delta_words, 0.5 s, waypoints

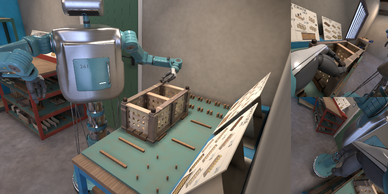R -475 376 773, 0 100 0, -8 0 100, 38, tips 15 20 124, 24 73 125, 6 73 126. L 128 455 1237, -81 47 -36, -39 3 92, 7, tips 19 -32 124, 15 -64 125, 7 -45 62. Base. Camera 655, 1 43 91, 100 -2 0

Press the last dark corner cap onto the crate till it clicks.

R right 0 open 1t500499500i500500500m500500500 L right 0 tipaway 0 open 12t499511500i500490500m500500503 B500500500
